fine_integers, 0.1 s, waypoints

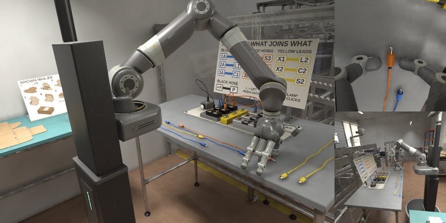R 431 -382 4, -2 0 -100, -100 -3 2, 30, tips 0 -27 158, 30 124 157, 0 26 160, -30 125 157. Base. Camera -375 -801 521, 58 75 -32, 77 -63 -8
43142,-38174,372,22446,-21798,-215,2977,0,-2741,15757,3034,12442,15709,0,2566,16028,-3034,12472,15699,0,0,0

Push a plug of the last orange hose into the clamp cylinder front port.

43082,-38158,325,22415,-21801,-159,2963,0,-2645,15795,3034,12446,15704,0,2586,16038,-3034,12481,15721,1,1,8
